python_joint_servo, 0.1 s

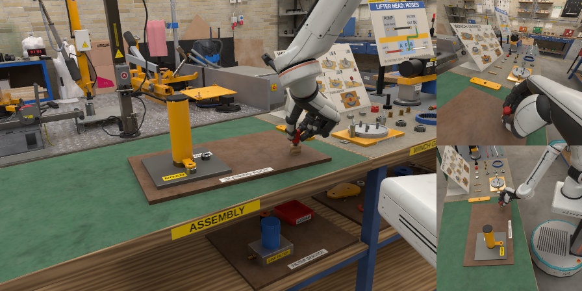R joints -44 19 127 -85 55 160, 547 229 74, 44 21 -87, 42 -91 0, 13, tips 21 51 174, 33 86 177, 9 85 177, -14 57 90, -30 56 81. Torso joints 557. Camera -361 513 386, 94 -6 -34, -8 -100 -5
arm.servo_j([-0.764, 0.329, 2.214, -1.484, 0.967, 2.798])
arm.gripper.move(0.013)
arm.move_thumb(0.021, 0.051, 0.174)
arm.move_index(0.033, 0.086, 0.177)
arm.move_middle(0.009, 0.085, 0.177)
arm.move_ring(-0.014, 0.057, 0.090)
arm.move_little(-0.030, 0.056, 0.081)
torso.move(0.557)

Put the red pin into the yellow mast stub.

arm.servo_j([-0.767, 0.278, 2.210, -1.444, 0.992, 2.722])
arm.gripper.move(0.000)
arm.move_thumb(0.024, 0.073, 0.167)
arm.move_index(0.031, 0.074, 0.173)
arm.move_middle(0.008, 0.073, 0.172)
arm.move_ring(-0.014, 0.057, 0.087)
arm.move_little(-0.029, 0.057, 0.078)
